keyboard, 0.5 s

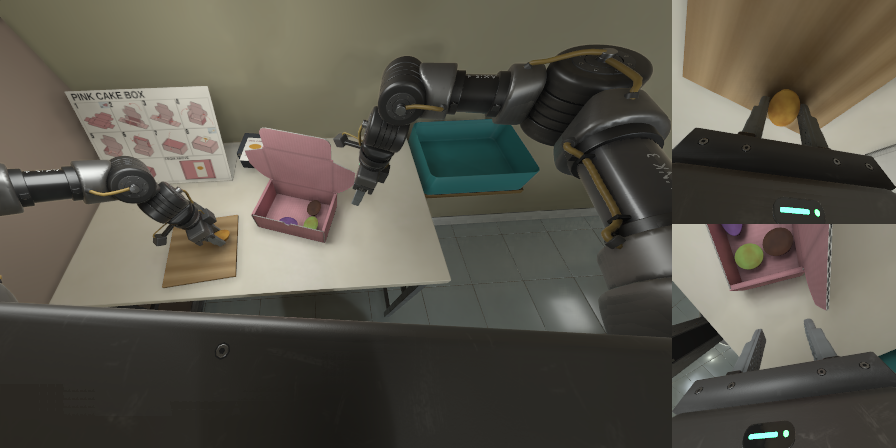R 62 516 396, -17 99 4, 26 0 97, 55. L -361 654 332, 15 98 9, -52 0 86, 40. Base. Head 3 60. Camera 687, 0 87 50, 100 0 0

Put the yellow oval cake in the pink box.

L> d14 r55 w7 q3 x4
